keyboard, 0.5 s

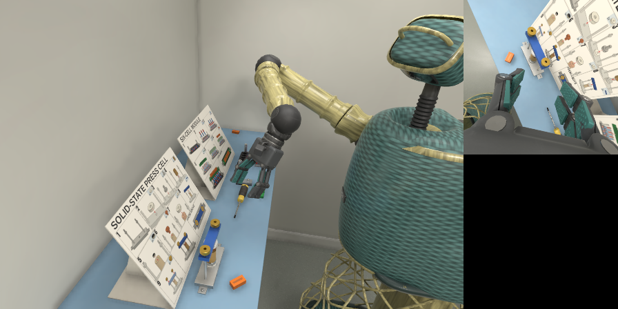R 61 499 736, -45 86 -22, -62 -13 78, 69. Base. Camera 737, 2 47 88, 100 -3 0

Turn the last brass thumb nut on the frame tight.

> d3 r3 w1 q1
